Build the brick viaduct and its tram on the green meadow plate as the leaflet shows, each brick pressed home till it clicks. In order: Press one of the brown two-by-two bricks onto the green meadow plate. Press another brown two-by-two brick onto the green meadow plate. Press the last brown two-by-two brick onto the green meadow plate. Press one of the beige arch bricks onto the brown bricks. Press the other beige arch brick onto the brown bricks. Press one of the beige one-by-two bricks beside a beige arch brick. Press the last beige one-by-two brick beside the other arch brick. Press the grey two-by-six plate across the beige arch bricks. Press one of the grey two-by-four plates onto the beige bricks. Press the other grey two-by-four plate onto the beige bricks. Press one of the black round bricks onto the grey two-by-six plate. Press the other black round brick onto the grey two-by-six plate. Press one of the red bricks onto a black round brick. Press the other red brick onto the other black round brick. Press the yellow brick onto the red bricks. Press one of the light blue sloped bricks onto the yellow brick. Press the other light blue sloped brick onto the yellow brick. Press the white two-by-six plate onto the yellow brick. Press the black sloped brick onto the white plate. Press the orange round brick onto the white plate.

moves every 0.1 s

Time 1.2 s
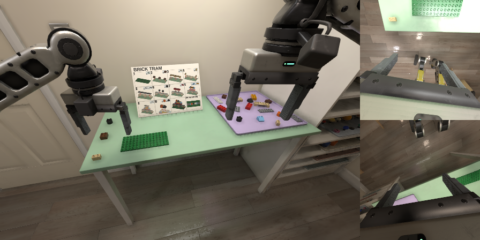C537 R541545311500600500400500501110e602522288 L448567324500600500600500499110e393540287 E500536

R500500500500500500460 L500500500500500500460
R507507497500502500460e509500492 L494503493500500500460e492497491
R517518491500506500460e522499480 L485509482500500500460e479493479
R526528486500509500476e531500469 L477514471500500500469e470491466
R532535483500511500500e535503461 L472518464e467496459
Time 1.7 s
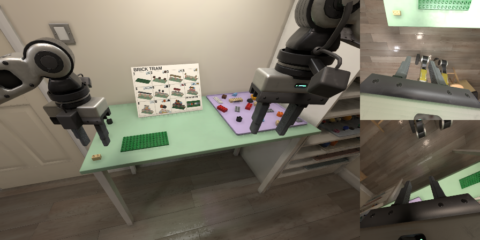C537 R550554306500600500401500510046e610522280 L441572315500600500600500499046e385538278 E500536

R535538482500513500500e533511459 L470521461
R535539482500513500500 L470523461
R535540482500512500500 L472521464
R535540483500512500500 L476519469
R532537484500512500500 L484513479
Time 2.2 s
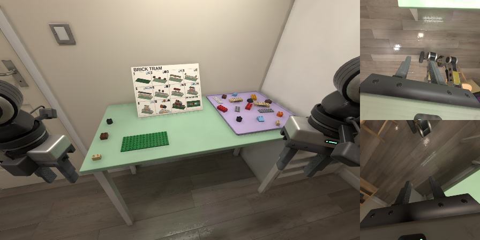C537 R568576297499600500406499534046e625531256 L426583296500600500600500499046e372538252 E500536

R528533486500511500500 L493505491
R519523491500507500500 L498501499
R508510496
hold
hold
hold
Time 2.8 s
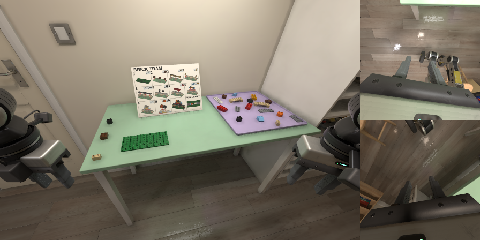C537 R575584293499600500409499542046e628535244 L425583295500600500600500499046e371537248 E500536

B501500497
B504500488
B508500476
L501500501 B512500464
R501500500 B515499454
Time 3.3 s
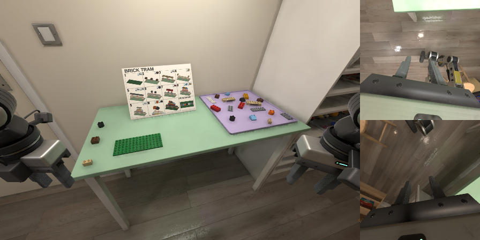C536 R575583293500600500409499542046e628535245 L425583295500600500600500499046e371537248 E500536

B518499445
B521499437
R500500500 L501500501 B523499431
R500500500499501500500 B524498426
B525498423
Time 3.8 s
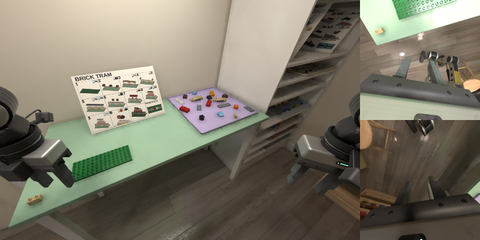C537 R575583293499600500409500542046e628535244 L425583295500600500600500499046e371538249 E500536

B525498422
B525498424
R500500499 B524498427
B522499432
B520499439
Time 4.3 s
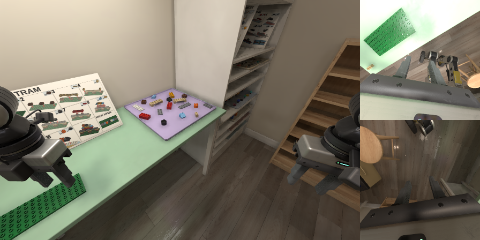C537 R575583293499600499409500542046e628535244 L425583295500600500600500499046e371537249 E500536

B518499447
B514499456
R500500501 B511500467
L499500499 B507500478
R499500500 L499500499 B503500490
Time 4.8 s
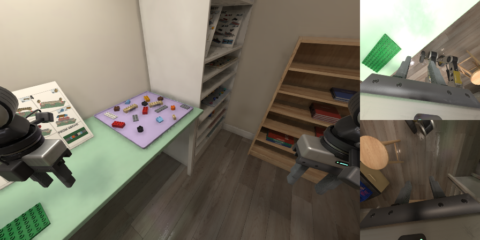C537 R575583293499600499409500542046e628535244 L425583295500600500600500499046e371537248 E500536

R499500500500499499500 L499500499 B505500501
B515500510
R499500502500500500500 B528500517
R500501502 B540501523
L500500500 B550502529
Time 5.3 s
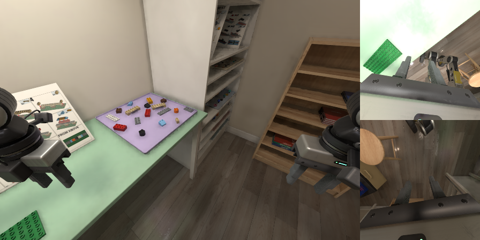C536 R575583293500600500409500542046e628535245 L425583295500600500600500499046e371537248 E500536

B557502533
B562502536
R500501501 B564502537
B563502537
B559502536
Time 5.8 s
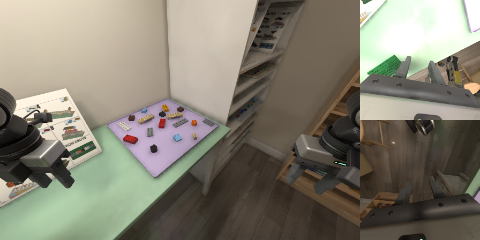C537 R575584293500600500409500542046e628535245 L425583295500600500600500499046e371537248 E500536

B554502533
R500499499 B546501527
B535501521
B523500514
L500500499 B511500507
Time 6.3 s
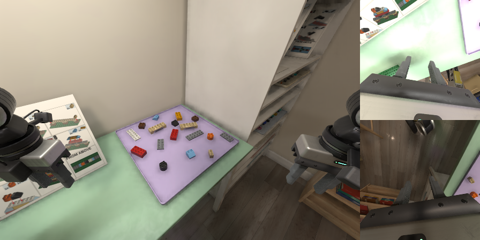C537 R575583293500600499409500542046e628534245 L425583295500600500600500499046e371537248 E500536

B503500505
B499500510
B499500519
R500500500 B500500528
B501500536
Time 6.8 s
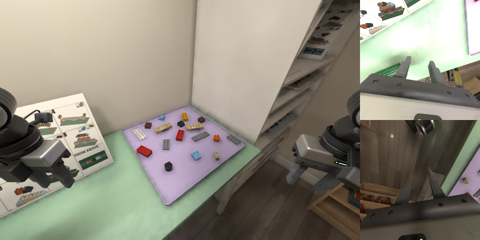C537 R575583293500600500409500542046e628535245 L425583295500600500600500499046e371537248 E500536

L499500499 B501500544
R499500501 B501500552
B500500559
B500500565
B500500570
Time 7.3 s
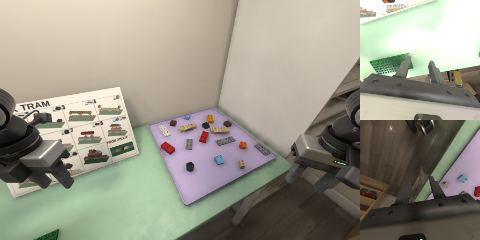C537 R575583294500600500409500542046e628535246 L425583295500600500600500499046e371537248 E500536

B500500574
B500500577
B500500580
B500500581
B500500582
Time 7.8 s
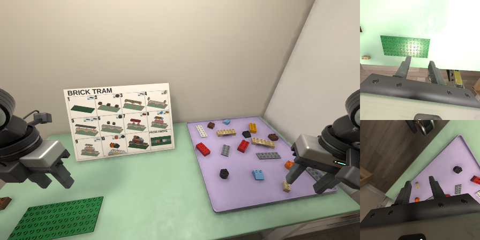C537 R575583294500600500409500542046e628535246 L425583295500600500600500499046e371537247 E500536

B500500581
B500500579
B500500576
B500500572
B500500568
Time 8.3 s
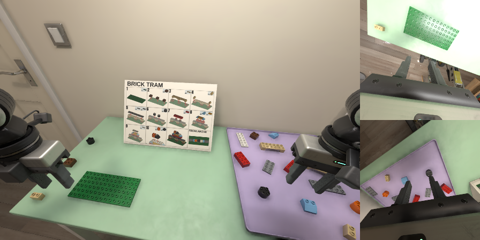C537 R575583294500600500409500542046e628535246 L425583295500600500600500499046e371537248 E500536

B500500562
B500500556
B500500549
B500500542
B500500533
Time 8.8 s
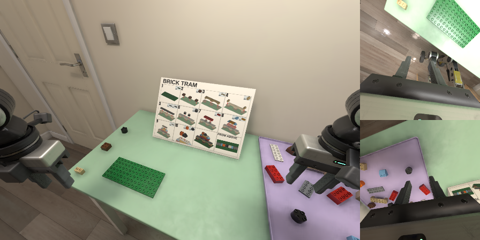C537 R575583294500600500409500542046e628535246 L425583295500600500600500499046e371537248 E500536

R501500499 B500500524
L501500501 B500500515
B500500507
hold
hold
E500501
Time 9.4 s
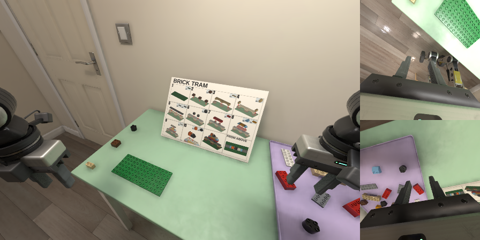C537 R575583293500600500409500542046e628535245 L425583295500600500600500499046e371537248 E500536

E499515
E498540
E496561
E496564
E497545
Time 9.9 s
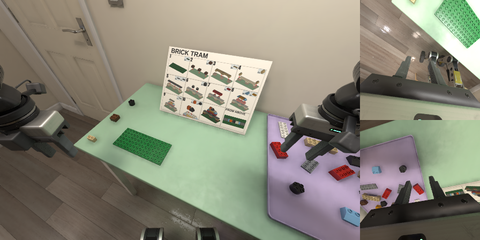C548 R574579296500600500409500541046e628530248 L424579296500600500600500501046e371533248 E500548

hold
hold
hold
hold
hold
hold
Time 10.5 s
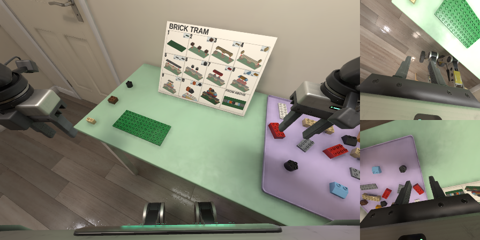C553 R574578297500600500408500540046e628529250 L424578296500600500600500501046e371532249 E499553

L499505513500494500500
L498509526500488500500
L499510529500487500500
L499509525500488500500
L499508523500489500500
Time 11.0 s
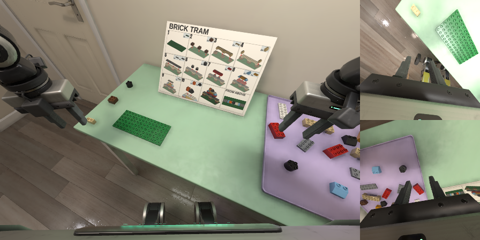C553 R574578297500600500408500540046e628529250 L423582309500600499598500521046e373535257 E499553

L499508523500489500500
L499509523501489500500
L499509523501489500500
L498509523500489500500
L498509524500489500500
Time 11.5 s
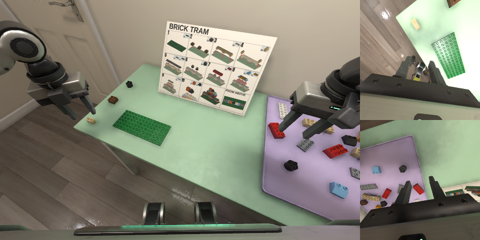C553 R574578297500600500408500540046e628529250 L423587321500600499591500541046e376538265 E499553

L499509523501489500500
L499509523501489500500
L499509523500489501500
L499509523500489501500
L499509523500489500500e509501514
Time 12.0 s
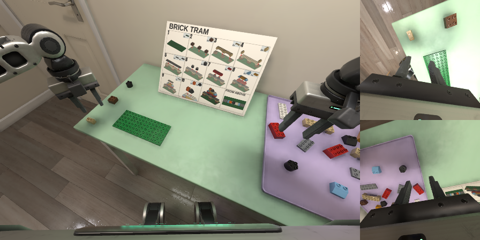C553 R574578297500600500408500540046e628529250 L422592334500600499581501559046e382541274 E499553

L498509523501489500500
L498509523501489500500
L499510522500489500500
L499510523500489500500
L499510523501489500500
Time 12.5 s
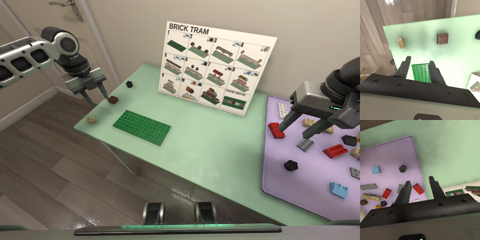C553 R574578297500600500408500540046e628529250 L421597346500600499566501575046e388543282 E499553

L499510523501489500500
L499510524501489500500
L498513530500486500500
L498516535500483500500
L499515532501484500500
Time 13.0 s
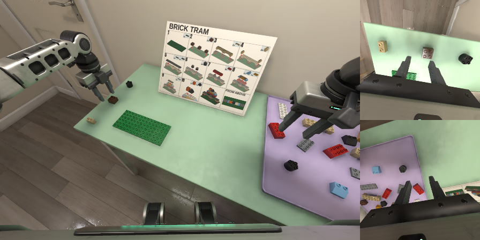C553 R574578297500600500408500540046e628529250 L421604360501600499547501588046e400546292 E499553

L499511524501488501500
L499506513501494501500
hold
L499500501
hold
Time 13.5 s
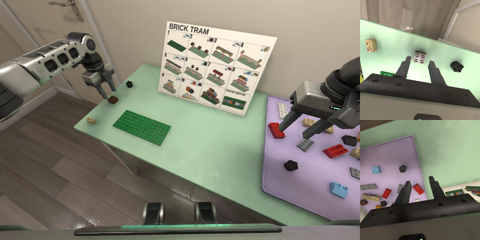C553 R574578297500600500408500540046e628529250 L420607367500600500537500593046e407546296 E499553

hold
hold
hold
L500508498
L501516497
L501518498
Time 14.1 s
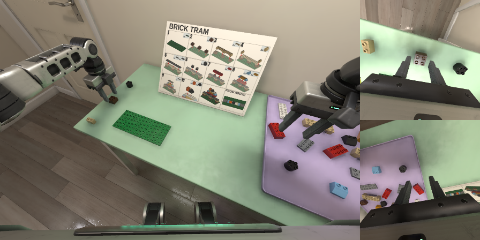C553 R574578297500600500408500540046e628529250 L420611366500600500537500593046e406548296 E499553

L500516500
L500512500
L500507500
L500503500
hold
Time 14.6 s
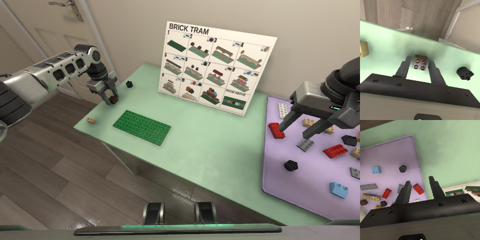C553 R574578297500600500408500540046e628529250 L420616366500600500537500593046e408550296 E499553

hold
L500500500500500500460
L500500500500500500460
L500500500500500500469
hold
L500498500
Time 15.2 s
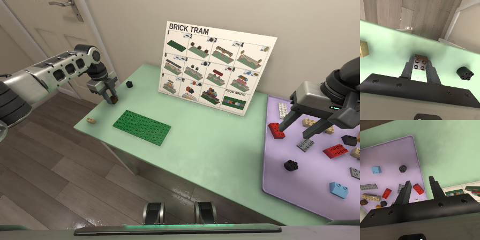C553 R574578297500600500408500540046e628529250 L420616366500600500537500593030e408551296 E499553

L500485500
L502471498e491485500
L510469486
L518477471499501499500
L524489461499502499500
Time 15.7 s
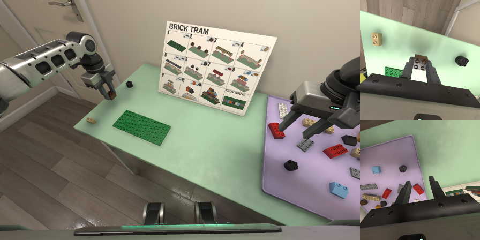C553 R574578297500600500408500540046e628529250 L425604360500600500538500593030e400546292 E499553

L527499458
L528505459499501500500
L525509463499501500500
L517513474
L509515485500501499500
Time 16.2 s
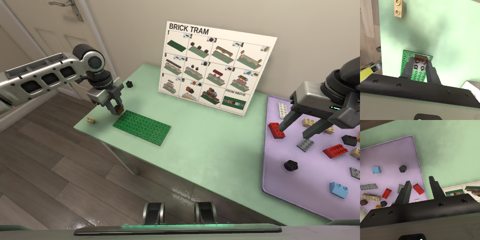C553 R574578297500600500408500540046e628529250 L437607341500600500540500592030e392549285 E499553

L504512494e499502498
L502507498
L500503500
hold
hold
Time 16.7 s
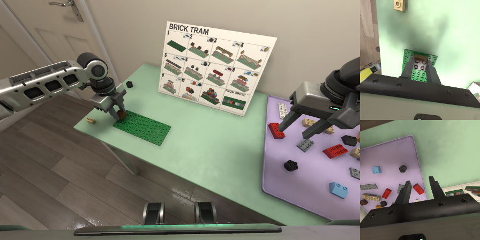C553 R574578297500600500408500540046e628529250 L438610339501600500540500591030e392550284 E499553

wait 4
L501504501
L501508501
L501507500
L501504500
L501503500
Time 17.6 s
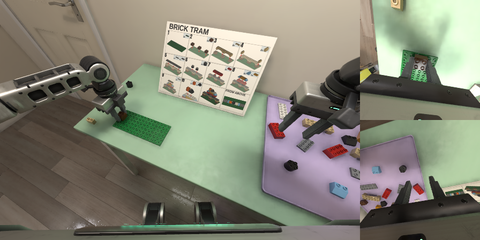C553 R574578297500600500408500540046e628529250 L439613339501600500540500591030e393551284 E499553

L500503500
L500505500
L500508500
L500510500
L500513500500500500500
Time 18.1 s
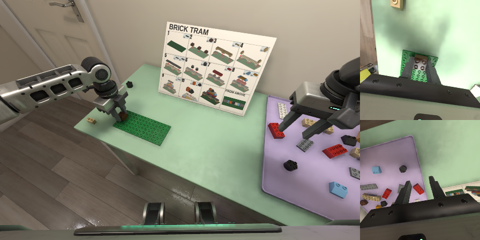C553 R574578297500600500408500540046e628529250 L439614340500600500540500592030e393552285 E499553

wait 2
L499509500
L499505499
hold
L500504500
hold
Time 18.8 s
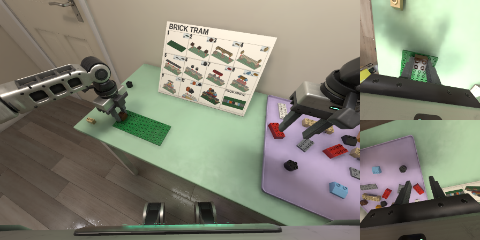C553 R574578297500600500408500540046e628529250 L439613339500600500540500592030e393552284 E499553

hold
L500501500
L500499500
hold
L499499500
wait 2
L500501500
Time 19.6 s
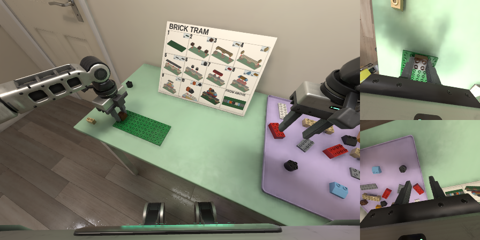C553 R574578297500600500408500540046e628529250 L438613339500600500540500592030e393551284 E499553

L500503500
L500506500
L500507499
L500509499
L500511499
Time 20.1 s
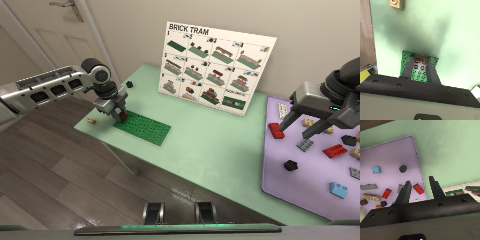C553 R574578297500600500408500540046e628529250 L438615339500600501540499591030e393552284 E499553

hold
hold
L500505499
L500501499
L500500499
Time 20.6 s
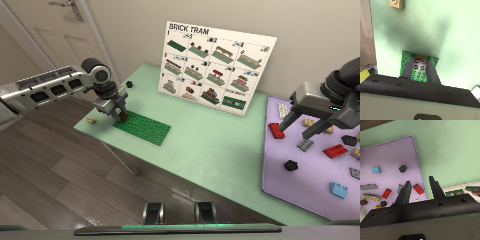C553 R574578297500600500408500540046e628529250 L438614339500600501540500592030e393552284 E499553

hold
hold
hold
R511504510500504500500 L500500500500500500516
R523509520500508500500 L500498500
R532513528500511500500 L500485499
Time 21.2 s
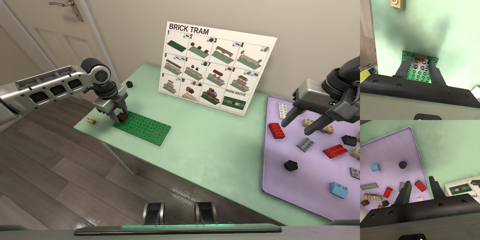C553 R580580303500600500412500548046e628529249 L438614339500600500540500592046e393552284 E499553

R536515532500513499500 L497470496
R538516533500514499500 L487464485e483482488
R538517533500514500500 L478466473499500500500e475480477
R538517533501514500500 L472471466
R538518534501514499500 L470475463
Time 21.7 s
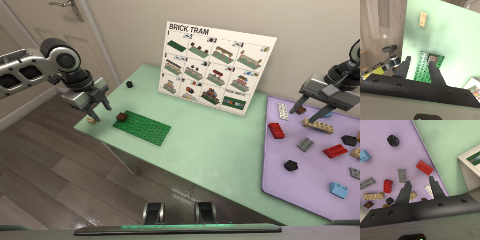C553 R599589319499600499426500567046e627531253 L430597329500600500540500592046e383544275 E499553

R538518534501514499500 L468478461
R537518534501514499500 L468479460
R537519534501514500500 L468480460
R537519533500514500500 L468480460
R535519532500513499500 L467481460
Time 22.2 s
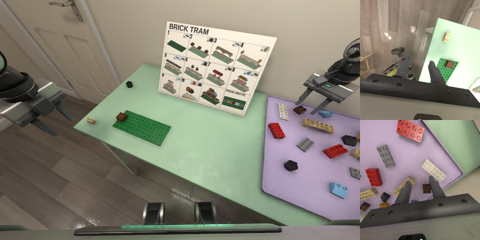C553 R622600339499600499448501585046e622534266 L411584306500600501540500592046e371534249 E499553

R532518531501512499500 L468482461
R527515525501510499500 L471484465
R520511519501508499500 L476487470
R510506511 L486493482
hold
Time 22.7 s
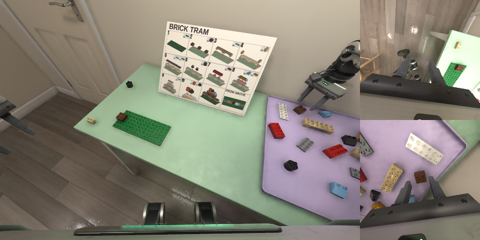C553 R632606348500600499460501592046e613538280 L399578291500600500540500592046e370525225 E499553

L499500500
hold
hold
hold
hold
R501507501
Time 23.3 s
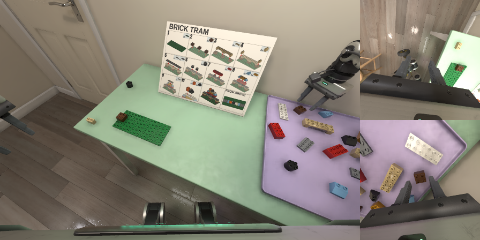C553 R632606348500600500460500592046e614538280 L399578291500600500540500592046e370525225 E499553

R502515501
R501519501500501500500
R500517500
R500512500
R500507500
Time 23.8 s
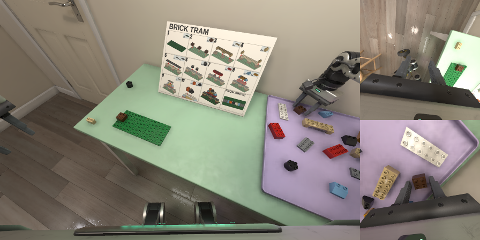C553 R633614349500600500461501592046e611542282 L399578291500600500540500592046e370525225 E499553

hold
R500501500
hold
hold
R500500500500500500460
R500500500500500500460
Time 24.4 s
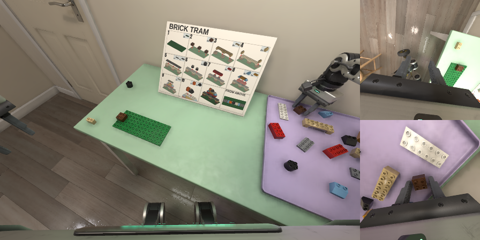C553 R633615349500600500461501592031e611543282 L399578291500600500540500592046e370525225 E499553

R500500500500500500460
R500500500500500500490
R500491500500500500490
R500477500500500501490
R491469498500501501500
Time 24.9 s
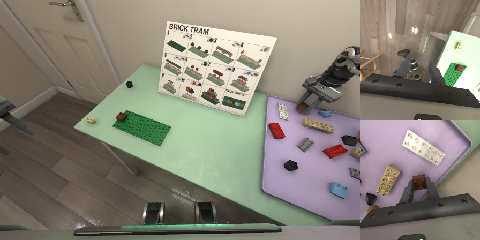C553 R632608349500600500461500592030e612541281 L399578291500600500540500592046e370525225 E499553

R474471494500504500500e515482484
R460480490500506500500 Le500503501
R452491488500507500500
R449498488500507500500
R448499488500507501500
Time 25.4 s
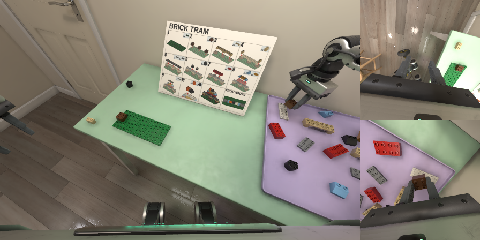C553 R609601343501600501472500596030e619535273 L399578291500600500540500592046e370525225 E499553

R447500488500508501500e500497501
R447500488499508501500e498498503
R447500488499507501500e496498507
R448500488500507500500
R448499489500507500500
